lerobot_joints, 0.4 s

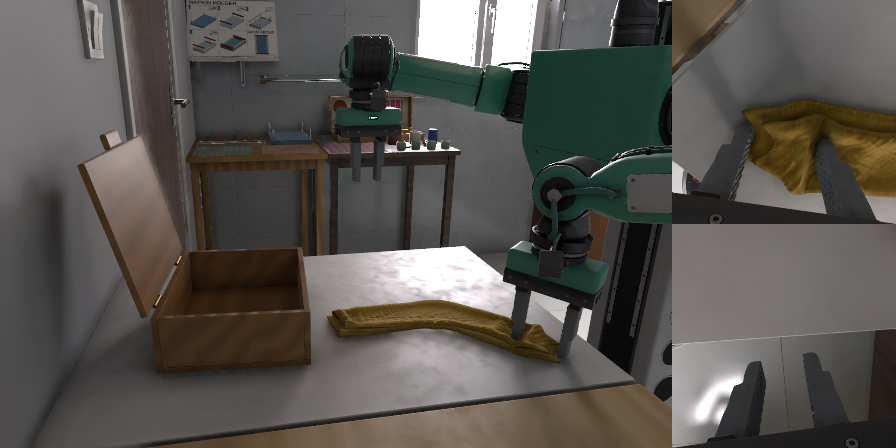R joints 101 30 -91 105 -80 92 -14, 539 -82 170, 0 -1 -100, 100 -1 0, 30. L joints 90 68 -104 130 82 -77 95, 427 289 16, 2 -4 -100, 53 -84 5, 50. Torso joints 517. Base. Camera 866 763 361, -29 -91 -30, -95 30 1
{"right_j1.pos": 101.0, "right_j2.pos": 30.0, "right_j3.pos": -91.0, "right_j4.pos": 104.8, "right_j5.pos": -79.8, "right_j6.pos": 92.3, "right_j7.pos": -14.4, "right_grip.pos": 27, "left_j1.pos": 90.5, "left_j2.pos": 68.0, "left_j3.pos": -103.6, "left_j4.pos": 130.5, "left_j5.pos": 81.6, "left_j6.pos": -77.1, "left_j7.pos": 95.4, "left_grip.pos": 46, "t1.pos": 516.7, "forward.pos": 0.0, "left.pos": 0.0, "turn_left.pos": 0.0}

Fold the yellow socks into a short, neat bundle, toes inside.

{"right_j1.pos": 101.0, "right_j2.pos": 29.9, "right_j3.pos": -91.0, "right_j4.pos": 104.7, "right_j5.pos": -79.8, "right_j6.pos": 92.4, "right_j7.pos": -14.5, "right_grip.pos": 27, "left_j1.pos": 89.9, "left_j2.pos": 67.9, "left_j3.pos": -103.8, "left_j4.pos": 130.3, "left_j5.pos": 81.0, "left_j6.pos": -76.7, "left_j7.pos": 95.5, "left_grip.pos": 46, "t1.pos": 516.4, "forward.pos": 0.0, "left.pos": 0.0, "turn_left.pos": 0.0}
